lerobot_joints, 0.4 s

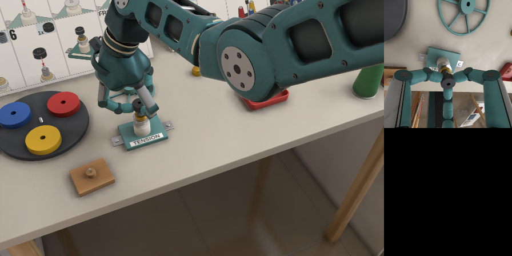R joints -16 36 50 24 -74 116, 553 156 76, -6 -22 -97, -23 -95 22, 22, tips 0 -20 135, 17 10 136, -16 9 136. Torso joints 836. Camera -4 287 648, 61 -27 -74, -38 -92 1
{"j1.pos": -16.4, "j2.pos": 36.4, "j3.pos": 50.3, "j4.pos": 24.4, "j5.pos": -74.1, "j6.pos": 115.8, "grip.pos": 15, "thumb_x.pos": 0.0, "thumb_y.pos": -20.0, "thumb_z.pos": 135.3, "index_x.pos": 16.8, "index_y.pos": 9.7, "index_z.pos": 135.5, "middle_x.pos": -16.0, "middle_y.pos": 9.2, "middle_z.pos": 136.1, "t1.pos": 835.7}

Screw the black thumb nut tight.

{"j1.pos": -17.5, "j2.pos": 34.4, "j3.pos": 54.1, "j4.pos": 13.1, "j5.pos": -64.5, "j6.pos": 150.1, "grip.pos": 5, "thumb_x.pos": 0.0, "thumb_y.pos": -12.1, "thumb_z.pos": 130.4, "index_x.pos": 3.8, "index_y.pos": 4.7, "index_z.pos": 127.5, "middle_x.pos": -3.9, "middle_y.pos": 3.2, "middle_z.pos": 128.0, "t1.pos": 835.8}
